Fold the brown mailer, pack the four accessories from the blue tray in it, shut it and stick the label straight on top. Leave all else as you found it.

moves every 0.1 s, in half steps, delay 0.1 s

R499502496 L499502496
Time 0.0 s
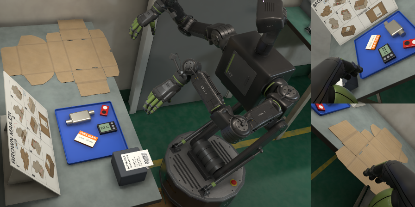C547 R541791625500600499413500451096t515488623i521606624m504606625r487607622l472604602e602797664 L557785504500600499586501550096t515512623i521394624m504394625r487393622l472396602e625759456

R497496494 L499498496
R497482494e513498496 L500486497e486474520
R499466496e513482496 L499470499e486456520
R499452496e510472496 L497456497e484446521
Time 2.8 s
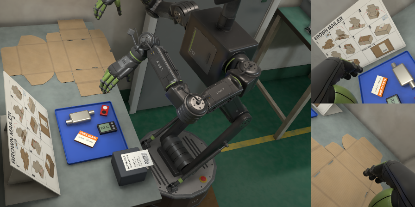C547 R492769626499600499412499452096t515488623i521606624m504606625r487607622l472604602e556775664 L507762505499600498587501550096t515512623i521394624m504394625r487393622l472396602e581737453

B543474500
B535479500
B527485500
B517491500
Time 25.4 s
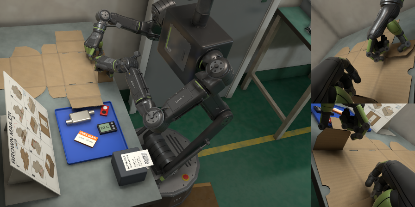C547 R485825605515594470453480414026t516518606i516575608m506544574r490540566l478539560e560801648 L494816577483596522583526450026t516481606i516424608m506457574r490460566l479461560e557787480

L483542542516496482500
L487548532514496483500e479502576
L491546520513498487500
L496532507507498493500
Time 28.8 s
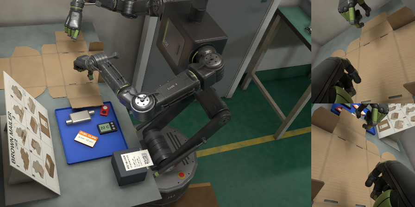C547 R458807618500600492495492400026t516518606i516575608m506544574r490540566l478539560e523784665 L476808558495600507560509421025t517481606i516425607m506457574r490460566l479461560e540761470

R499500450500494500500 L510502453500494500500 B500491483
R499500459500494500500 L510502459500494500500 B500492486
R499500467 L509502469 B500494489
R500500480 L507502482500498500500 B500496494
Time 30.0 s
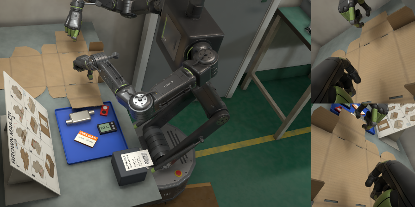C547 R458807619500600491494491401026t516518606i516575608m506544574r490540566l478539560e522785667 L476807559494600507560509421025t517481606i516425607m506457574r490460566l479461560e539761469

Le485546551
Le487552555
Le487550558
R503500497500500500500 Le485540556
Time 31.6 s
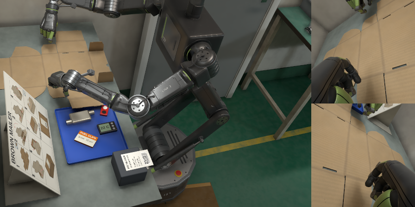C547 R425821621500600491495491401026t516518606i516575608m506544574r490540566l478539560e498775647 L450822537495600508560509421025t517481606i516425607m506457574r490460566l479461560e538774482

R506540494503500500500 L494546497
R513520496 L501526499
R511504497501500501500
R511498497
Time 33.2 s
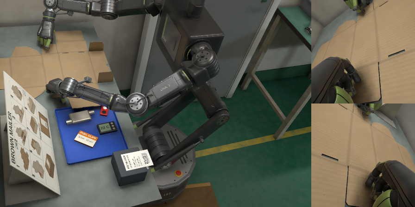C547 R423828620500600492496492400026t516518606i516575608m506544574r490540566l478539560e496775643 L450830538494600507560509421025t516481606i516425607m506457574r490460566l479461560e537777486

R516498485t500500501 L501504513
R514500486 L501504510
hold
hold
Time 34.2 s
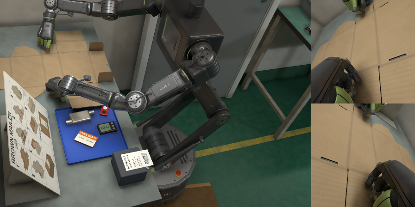C547 R424828619500600492496492400027t515518607i516575608m506544574r490540566l478539560e497776643 L449829540495600506561508421027t515483607i516425607m506457574r490460566l479461560e536776488

R513498507t502503499 L501502527t503496499
R514498503 L503500523
R514500500 L504500518
Rt503503499
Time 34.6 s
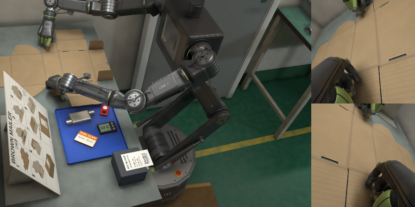C547 R423828622500600492496492400026t515518607i516575608m506544574r490540566l478539560e497775644 L448829543495600506560508421027t515483607i516425607m506457574r490460566l479461560e535776490

Lt504495498
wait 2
R514484489 L503486511t504495497
R514468489t503503499 L503470514t504495497
R513458485 L501460516t503495497
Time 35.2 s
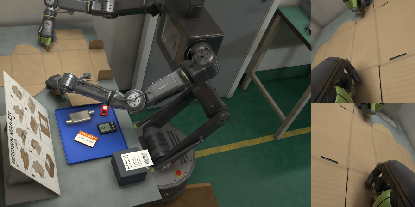C547 R423826622500600492496492400027t516517607i516575608m506544574r490540566l478539560e497775645 L448828543495600506560508421026t517482607i516425607m506457574r490460566l479461560e535776489

R514460478 L500460520
R514464472 L498464524
R514468469t502505498 L498468527
R514474466 L498472530
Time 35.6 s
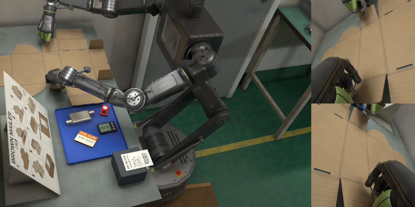C547 R424818620500600492496492400027t517518606i516575608m506544574r490540566l478539560e497775646 L448819546495600507560508421023t518479605i516425607m506457574r490460566l479461560e533772489

R513478468 L497478528t502499500
R512490475 L500488520t502501501
Lt501502501
R509504492 Lt500502501
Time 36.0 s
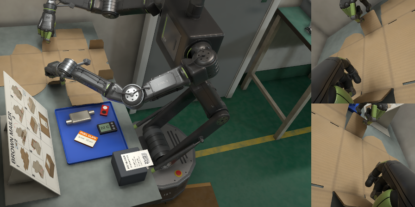C547 R425813616500600492496492400024t518520605i516575608m506544574r490540566l478539560e498775646 L446815550495600507560509421022t518478605i516425607m506457574r490460566l479461560e532771491

Rt499501500 Lt499502501
hold
Rt498500501 Lt499501501
Lt499501501
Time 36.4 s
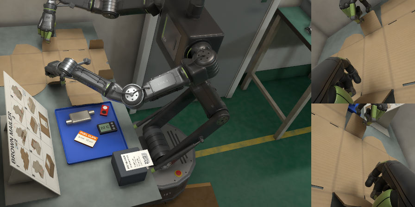C547 R425813616500600492496492400024t518521605i516575608m506544574r490540566l478539560e498775646 L446815551495600507560509421025t517481606i516425607m506457574r490460566l479461560e532771491

R504506496499504504500t497499501 L503502500499498501500
R498512513490516521500 L501496499496492507500
R494518531483528537500 L500492503494484514500
R495520541481528535500t499499501 L491494520503476514500
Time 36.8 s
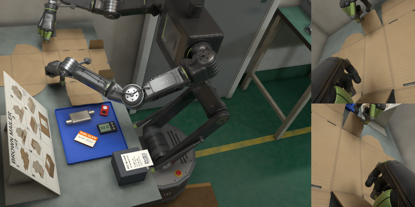C547 R424815618490599487489486402025t516520606i516575608m506544574r490540566l478539560e505782652 L446814550491600504563509423026t516482607i516425607m506457574r490460566l479461560e533771488

R498520535483524525500t501499500 L481500541513468507500e478496561
R498526524484518515500 L470514561521462502500e465484585
R497532514486514508500 L464526566525462497500e462474596
R500532506487512504500 L475540552518476499500e465476596
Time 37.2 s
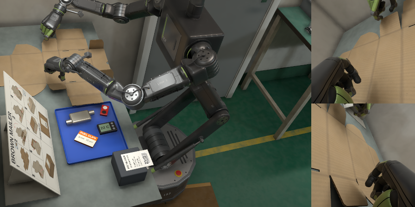C547 R422819624471593478477470407026t516519606i516575608m506544574r490540566l478539560e514789655 L440816561485598511580518442026t516482607i516425607m506457574r490460566l479461560e530770496

R504532499489512503500 L491552534508490500500e475484589
R509520489491508503500 L498546516501496501500e481486580
R510510482496504501500 L503534506e485494573
R509504477 L506522500e491498565
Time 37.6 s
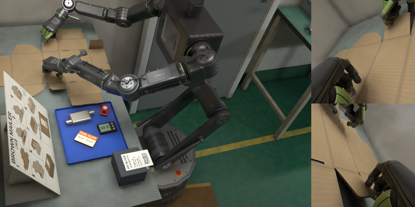C547 R421825624467590472471463412026t516519606i516575608m506544574r490540566l478539560e517792654 L437825568485598516584521450026t516482607i516425607m506457574r490460566l479461560e528769501

R509500477501500499500 L508520500
R507480470502500490500 L506510497
R507458462502502479500
R510448456503504477500
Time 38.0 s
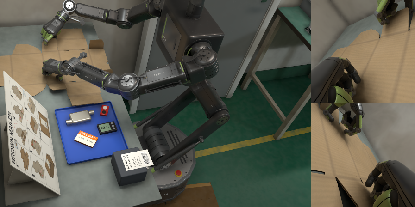C547 R422822618471592472469464412026t516518606i516575608m506544574r490540566l478539560e516791653 L437828569485598516584521450025t516481606i516425607m506457574r490460566l479461560e528770504

R515456449503502480500
R516470442502502482500
R516484437500502483500
R518502435499502482500
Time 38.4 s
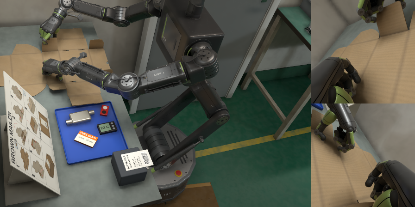C547 R426814608485595474462470412027t516518607i516575608m506544574r490540566l478539560e512790650 L436828569485598516584521450025t516481606i516425607m506457574r490460566l479461560e528770504

R519520437500504480500
R518534444500504480500
R516544453502504482500
R513544465500504483500
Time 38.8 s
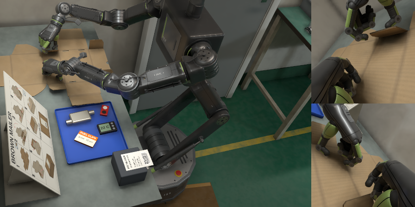C547 R429819595498597474456476413026t516518606i516575608m506544574r490540566l478539560e510792644 L436828569485598516584521450025t516481606i516425607m506457574r490460566l479461560e528770504

R510538476499502487500
R506522489t501500500
R506512494501500499500t501500500
hold
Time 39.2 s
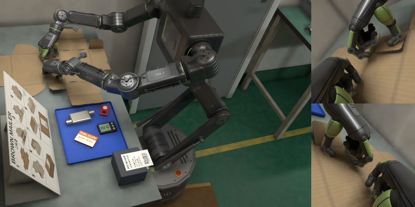C547 R430824592504596474453479414026t516519606i516575608m506544574r490540566l478539560e509792642 L437828569485598516584521450025t516481606i516425607m506457574r490460566l479461560e528770504

hold
R507466496504500496500 L513466490496504504500
R517430497510500493500t501500501 L520430478489508508500
R544436499514500500500 L530432448481514515500
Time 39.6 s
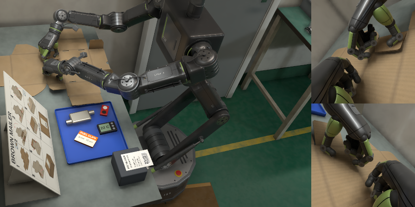C547 R431820592507597477453482414026t517519606i516575608m506544574r490540566l478539560e508790643 L437823568483598513583521448026t516482607i516425607m506457574r490460566l479461560e528767498

R578478499517500503500 L542464425476522521500
R599510501520500506500t499500500 L542486417477524520500e510480451
R603522500521500507500 L536498423484522515500e509482463
R600528500520500506500 L526508435493518510500e506488480
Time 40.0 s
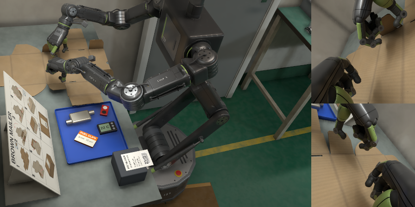C547 R447816593503599489452492412026t517519607i516575608m506544574r490540566l478539560e519794653 L444815553471596501571522433026t516482607i516425607m506457574r490460566l479461560e534763479

R589530497517500506500 L519518451500514506500e503498494
R557538498511498503500 L513528465507508507500e501514507
R524546496 L510538473511502509500e503528514
R506550497 L506538483513500510500
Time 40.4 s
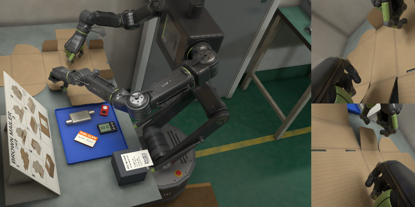C547 R462823593499600499452499412026t516519607i516575608m506544574r490540566l478539560e528797657 L448819544465594505563527428026t516482607i516425607m506457574r490460566l479461560e539765472

R503550497 L503538492513500510500
R504536499 L500528500510500507500
R506534500 L497520506506500506500
R504534499i500501501 L491512514503500503500
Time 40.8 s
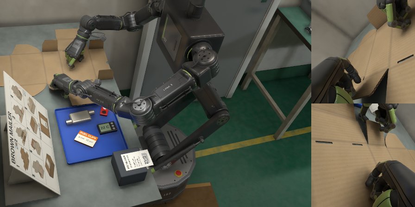C547 R462828593498600499452498412025t516520606i516575607m506544574r490540566l478539560e529799657 L448825543460591512562536430026t516482607i516425607m506457574r490460566l479461560e541769472

Rt501498501 L486502520503500497500
Ri500501502 L483482525504496490500
L480464528506490483500
L480456534506488480500
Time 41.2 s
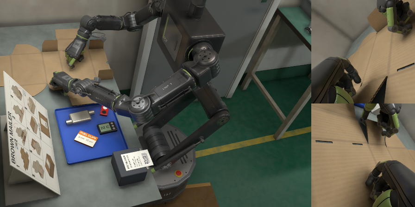C547 R462828593498600499452498412025t516520606i517575606m506544574r490540566l478539560e529799657 L447824548461591514563537432026t516482607i516425607m506457574r490460566l479461560e539770476

Rt500498502i499501503 L481458541507490482500t500500499
Rt500497502 L480472548507490482500
Ri499502503 L477484554507488485500
Ri499502503 L478502558507488485500
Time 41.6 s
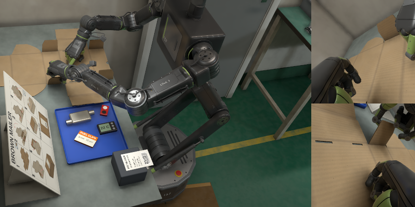C547 R462828593498600499452498412025t516519606i517574607m506544574r490540566l478539560e529799656 L442815558474595516575530440026t516482606i516425607m506457574r490460566l479461560e532767486

L480516556509488483500t501499500
Ri498503503 L483532551510488482500
L487544541510488485500t502499500
Ri498504503 L490548530510490487500t501500500
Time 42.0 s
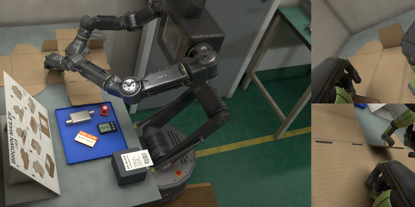C547 R462828593498600499452498412025t516519606i516574607m506544574r490540566l478539560e529799656 L438819570485597521583524449025t516481606i516425607m506457574r490460566l479461560e528769501

L493544518509490489500
L499530507
Ri498505503 L501512499501498499500
Lt499500500
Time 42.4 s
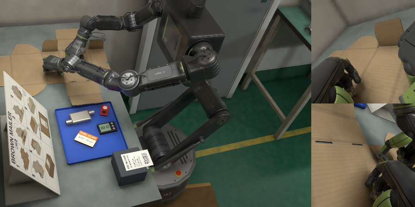C547 R462828593498600499452498412025t516519606i516574607m506544574r490540566l478539560e529799656 L437826575490596525587521455025t517481606i516425607m506457574r490460566l479461560e527770509

hold
L504498496
Rt501497502i498506504 L509462494494506497500
L516426490487512496500t500496500i500504500e474440511
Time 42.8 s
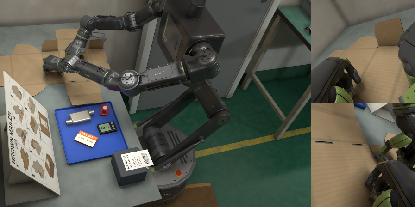C547 R462828593498600499452498412025t516519606i516574607m506544574r490540566l478539560e529799656 L437825575491597524587520454025t516481606i516425607m506457574r490460566l479461560e527769507

L531418481479518498500
Ri498507504 L551434467473522504500i501504500
L571452458470524510500i500503500
L584464457467526512500t500499500
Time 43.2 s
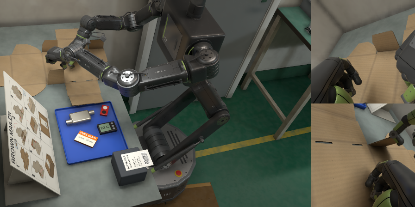C547 R462828593498600498453498412025t516519606i516574607m506544574r490540566l478539560e529798656 L444810571492599512581513442020t516478606i517429607m506457574r490460566l479461560e525760497

Rt501496503i498508504 L594480470469526514500t500501500i500500501
R506536500 L599492490470524515500t500497499i500504499m500500499r500500499l500500499
L605502507474522517500t501498500i500501500m500499500r500499500l501500500e491480508
Ri498509504 L606506517477520517500t501496500i501504499m500500499r500500499l500500499
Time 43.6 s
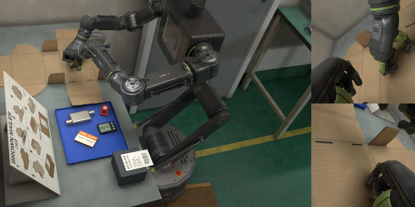C547 R462828593498600498453498412025t516519606i516574607m506544574r490540566l478539560e529798657 L466804565480597489566506425017t516476606i517432607m506457574r490460566l478461559e530753480

L609510519480518517500t501500501i500499501m500500501r500500501l500500501
L609512522483518514500
L602516524487514510500t500501500
Ri498509504 L595518525491508506500e472512566
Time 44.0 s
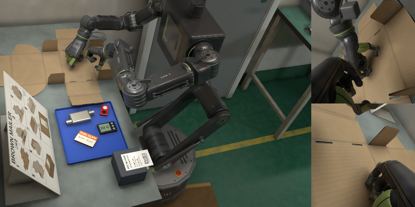C547 R462828593498600498453498412025t516519606i516574607m506544574r490540566l478539560e529798657 L489804570466592480555502417016t518475607i517432608m506457574r490460567l478461560e531755479

Rt501495503 L573516521r500500499
L548514512
Ri498510504 L521510504
L504506499
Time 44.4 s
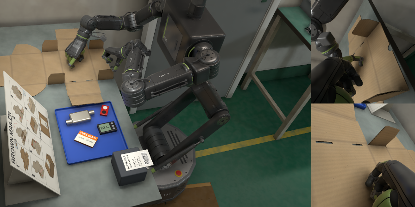C547 R462828593498600498453497412025t516520606i516575607m506544574r490540566l478539560e529799657 L503807575464591478553501415016t517475606i517432608m506457574r490460566l478461560e530757483

Rt502494503
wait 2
Rt502493502
L496506496
L493508496
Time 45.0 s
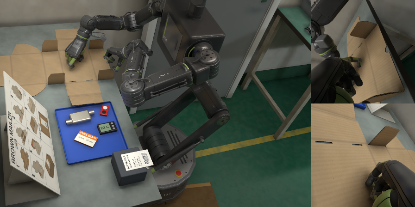C547 R462828593498600498453497412026t516519607i516576608m506544574r490540566l478539560e529799657 L503807575464591478553501415016t517475606i517432608m506457574r490460566l478461560e530757483

Rt501493502 L493508496
L493504496
L496504496
hold
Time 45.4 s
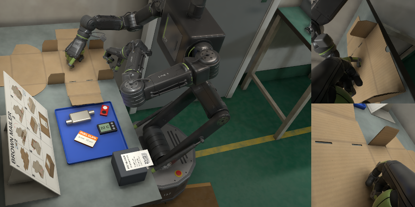C547 R462827593498600498453497412026t516519607i516576608m506544574r490540566l478539560e529799657 L503807575464591478553501415016t517475606i517432608m506457574r490460566l478461560e530758483

L497508494
L496526493499500499500
Rt501492501 L494546491
Ri498508503 L496548493
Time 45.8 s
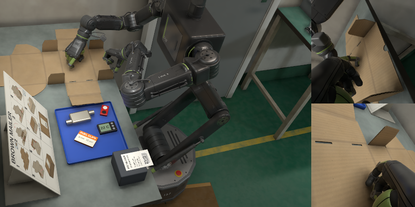C547 R462827593498600498453497412026t516519607i516576608m506544574r490540566l478539560e529799657 L503811574464591478553500415016t517475606i517432608m506457574r490460566l478461560e530760483

L496538493
Rt501493501i499505502 L497522494
Rt500499500i500498500m500500499r500500499l500500499 L496510496
Rt500503499i501494498m500500497r500500497l501500497
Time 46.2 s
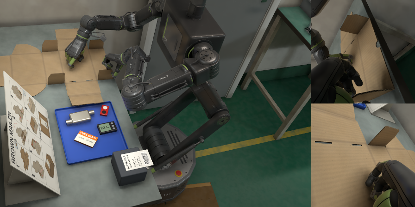C547 R462827593498600498453497412026t516519607i516576608m506544574r490540566l478539560e529799657 L502816574464591478553500416016t517475606i517432608m506457574r490460566l478461560e531763483

Rt500506499i501492498 Lt500495500i500505500
Rm500500497r500500497l501501497
Rt500503500i500499500m500500497r500500497l501501497 Li500505500
Rt500501501i499502501m500500497 Lt500498500i501505500
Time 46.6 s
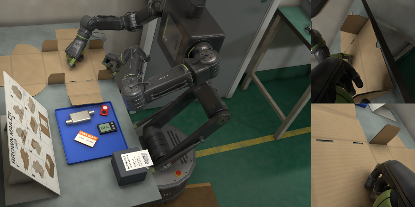C547 R462828594498600500452499412020t516522605i517569605m506544570r490540562l479540556e529799657 L502816574464591478553500415009t518471606i518436608m506457574r490460566l478461560e531763483

Rt500500502i499503502m500500497r500500497l500500498 Li501505500
Rt500498502i499503502m500500497r500501498l500501499 L497506494499500499500t500498500i501506500
Ri499504502m500500499 Lt500497500i500506500
Rm500500501r500501501l500500501 Lt500496500i500505500
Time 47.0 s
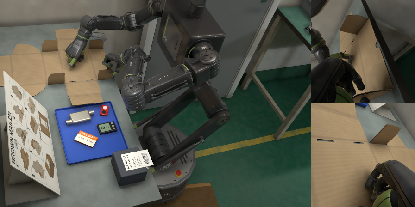C547 R462828594498600500452499412020t516522605i517570605m506544567r490541560l479540554e529799657 L503816574465591477553499415004t517468606i518442608m506457574r490460566l478461560e531763483

Rt500497502m500500503r500500502l500499502 Lt500496500i500506499
Rr500500503l500499503 Lt500496500i501505499
Rm500500503 Lt500497500
Rr500500502 Lt500497500
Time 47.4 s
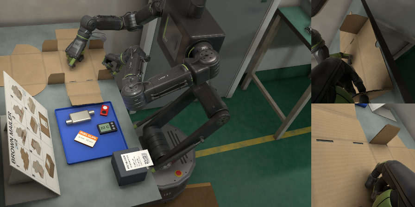C547 R462828594498600500452499412021t516521605i517571606m506544570r490541562l478540556e529799657 L503816574465591477553499415000t517465607i519447608m506457574r490460566l478461560e531763483

Rl501500501 Lt501498498i501504498m500500499l501500499
Ri499504502m500500501 Lt501493495i501508495m500500497r500500497l501500497
Rr500500501 L493504496t501489493i502512492
Rm500500501l500500501 L479492493m500500497r500500497l501500497
L462480490t502488494i503512493m500500497r500500497l501499497e474470537
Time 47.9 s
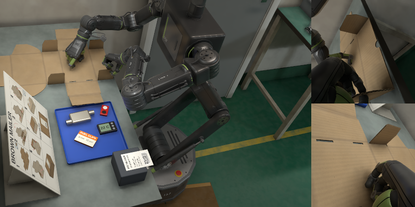C547 R462828594498600500452499412022t516521605i517571606m506544572r490541564l479539558e529799657 L502816574465591477553499415000t517464606i519448608m506457572r490460563l479461557e531762483

L449478485m500500497
L442482481m500500497r500500497l500500498
L441490477m500500497r500500497l500500498
L438496477
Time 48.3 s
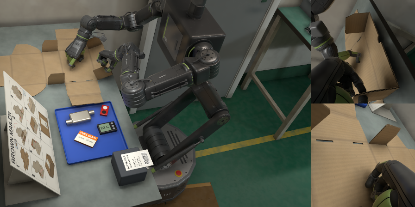C547 R462828594498600500452499412022t516521605i517572606m506544572r490541564l479539558e529799656 L493811572465591477553499415000t516464606i519449608m506457568r490460560l479461554e530756481

Rm500500501 L438504477m500500497r500499498l500499498
L438512477
L441520477e480494542
L444526477m500499498r500499499l500499499e481498541
